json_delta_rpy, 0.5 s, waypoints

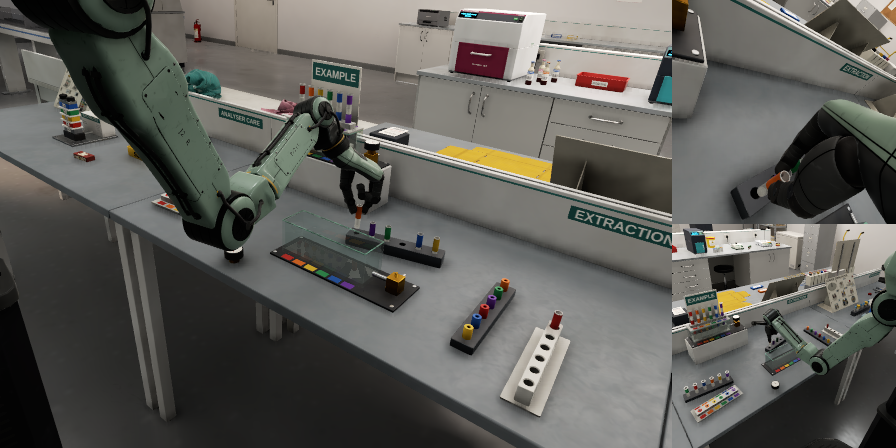R 671 140 101, 0 0 -100, 84 -54 0, 0, tips 19 42 149, 22 71 150, 8 53 85, -13 49 75. Base. Camera -93 -591 587, 61 65 -45, 75 -66 5

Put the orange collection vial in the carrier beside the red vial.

{"arm": {"position": {"x": 0.0, "y": -67.4, "z": 68.3}, "rotation": {"roll": -0.1, "pitch": 0.1, "yaw": 0.0}, "thumb": {"thumb_x": 0.6, "thumb_y": 2.9, "thumb_z": -0.5}, "index": {"index_x": 0.5, "index_y": -3.8, "index_z": -1.0}, "middle": {"middle_x": -0.1, "middle_y": -0.1, "middle_z": 0.1}, "ring": {"ring_x": 0.0, "ring_y": -0.5, "ring_z": 0.6}}, "base": {"forward": 0.3, "left": 0.0, "turn_left": 0.0}}
